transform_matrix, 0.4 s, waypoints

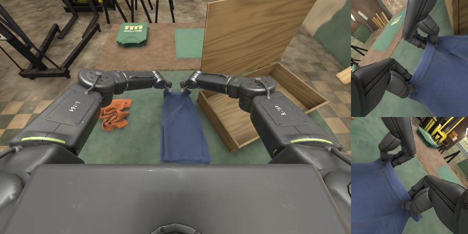R 634 -57 60, -7 -4 -100, 89 45 -8, 1, tips 13 25 104, 18 40 105, 3 39 106, -10 37 102, -23 71 93. L 633 48 59, -8 4 -100, -89 45 8, 1, tips 13 -26 104, 18 -40 105, 3 -39 105, -10 -38 102, -23 -73 92. Base. Head 0 62. Camera 120 0 682, 46 0 -89, 0 -100 0
right matrix: -0.454 0.888 -0.072 0.634 0.891 0.452 -0.042 -0.057 -0.005 -0.083 -0.997 0.060; gripper: 0.001; thumb: 0.013 0.025 0.104; index: 0.018 0.040 0.105; middle: 0.003 0.039 0.106; ring: -0.010 0.037 0.102; little: -0.023 0.071 0.093
left matrix: -0.453 -0.888 -0.075 0.633 -0.891 0.452 0.038 0.048 0.001 0.084 -0.996 0.059; gripper: 0.001; thumb: 0.013 -0.026 0.104; index: 0.018 -0.040 0.105; middle: 0.003 -0.039 0.105; ring: -0.010 -0.038 0.102; little: -0.023 -0.073 0.092
base: 0.000 0.000 0.000
head: 0.000 1.083

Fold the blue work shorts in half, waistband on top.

right matrix: -0.455 0.887 -0.075 0.629 0.890 0.454 -0.042 -0.057 -0.003 -0.086 -0.996 0.079; gripper: 0.000; thumb: 0.020 0.070 0.076; index: 0.013 0.014 0.087; middle: 0.005 0.025 0.097; ring: -0.011 0.039 0.102; little: -0.023 0.073 0.092
left matrix: -0.454 -0.887 -0.078 0.628 -0.891 0.453 0.038 0.049 0.002 0.087 -0.996 0.079; gripper: 0.000; thumb: 0.019 -0.069 0.076; index: 0.014 -0.014 0.088; middle: 0.006 -0.024 0.097; little: -0.023 -0.073 0.093
head: 0.002 1.083
